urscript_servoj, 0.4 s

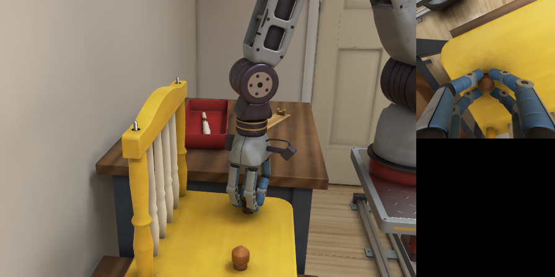R joints -22 25 138 0 18 -49, 652 136 756, 0 0 -100, 34 94 0, 8, tips 18 -11 147, 18 13 146, -18 13 146, -18 -13 146. Torso joints 303. Base. Camera 619 913 1191, 14 -92 -36, -99 -15 0
servoj([-0.3787, 0.4284, 2.4016, 0.0077, 0.3152, -0.8490])
rq_move(239)
set_thumb([0.018, -0.011, 0.147])
set_index([0.018, 0.013, 0.146])
set_middle([-0.018, 0.013, 0.146])
set_ring([-0.018, -0.013, 0.146])
set_torso([0.303])
set_base([0.000, 0.000, 0.0000])

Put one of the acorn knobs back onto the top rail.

servoj([-0.3764, 0.4056, 2.4012, 0.0063, 0.3379, -0.8843])
rq_move(252)
set_thumb([0.018, -0.006, 0.145])
set_index([0.018, 0.007, 0.145])
set_middle([-0.018, 0.008, 0.145])
set_ring([-0.018, -0.007, 0.145])
